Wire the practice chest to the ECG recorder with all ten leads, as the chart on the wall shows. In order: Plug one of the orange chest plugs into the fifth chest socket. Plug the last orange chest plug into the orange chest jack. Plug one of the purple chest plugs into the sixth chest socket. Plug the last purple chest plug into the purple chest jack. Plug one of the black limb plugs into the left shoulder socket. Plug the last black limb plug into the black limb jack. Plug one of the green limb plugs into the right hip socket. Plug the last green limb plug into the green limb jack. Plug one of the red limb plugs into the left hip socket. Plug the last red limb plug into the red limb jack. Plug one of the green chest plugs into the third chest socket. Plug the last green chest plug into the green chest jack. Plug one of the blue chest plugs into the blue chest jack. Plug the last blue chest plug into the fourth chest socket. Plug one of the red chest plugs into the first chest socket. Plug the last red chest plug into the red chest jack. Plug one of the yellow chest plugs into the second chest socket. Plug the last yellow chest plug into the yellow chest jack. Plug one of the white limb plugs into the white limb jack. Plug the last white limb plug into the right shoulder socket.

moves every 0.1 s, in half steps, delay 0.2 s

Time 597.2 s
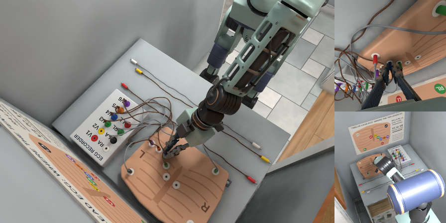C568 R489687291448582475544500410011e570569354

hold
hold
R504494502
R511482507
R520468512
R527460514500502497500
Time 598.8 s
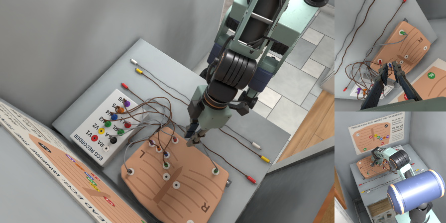C568 R506665296471593478524485404018e564551375

R551498486496520467500
R550502484496518467500
R550502481494518465500
R548502483494518465500
R547504484496518467500
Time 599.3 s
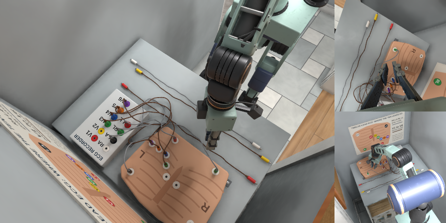C568 R522662292499597476498476403018e559552377

R547508484494518468500
R550514484494518465500
R544520486496518467500
R538530486494518468500
R532536486494518468500e451528497
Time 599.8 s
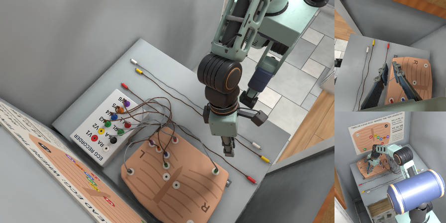C568 R534663288522593470476475406018e553555376

R527544488494518465500e444536495
R518550490494518468500e442542494
R513556494496518467500e438548495
R506556495496518467500e434556496
R503558495493520467500e431562499
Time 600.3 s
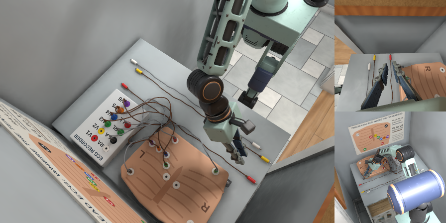C568 R544674284545580459451483414018e540563374

R502560496493520467500
R502554499494516471500
R499544498496512477500
R499528498498508486500
R500512500
